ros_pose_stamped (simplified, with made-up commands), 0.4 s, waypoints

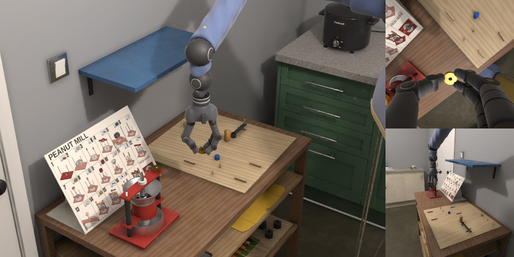R 703 -253 1009, -1 0 -100, -98 -19 1, 19, tips 0 -22 176, 15 18 177, -15 19 178. Base. Camera 715 1521 2129, 1 -86 -51, -100 0 -1
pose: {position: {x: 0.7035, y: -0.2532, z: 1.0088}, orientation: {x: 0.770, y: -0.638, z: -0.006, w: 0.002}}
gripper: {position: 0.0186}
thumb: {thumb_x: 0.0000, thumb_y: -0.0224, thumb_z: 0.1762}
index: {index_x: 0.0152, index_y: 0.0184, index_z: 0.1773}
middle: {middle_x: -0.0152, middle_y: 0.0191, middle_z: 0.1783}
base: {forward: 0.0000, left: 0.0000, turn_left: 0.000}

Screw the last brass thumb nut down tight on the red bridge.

pose: {position: {x: 0.7706, y: -0.1626, z: 1.0451}, orientation: {x: 0.920, y: -0.392, z: -0.003, w: -0.001}}
gripper: {position: 0.0037}
thumb: {thumb_x: 0.0000, thumb_y: -0.0118, thumb_z: 0.1724}
index: {index_x: 0.0152, index_y: 0.0125, index_z: 0.1753}
middle: {middle_x: -0.0152, middle_y: 0.0090, middle_z: 0.1751}
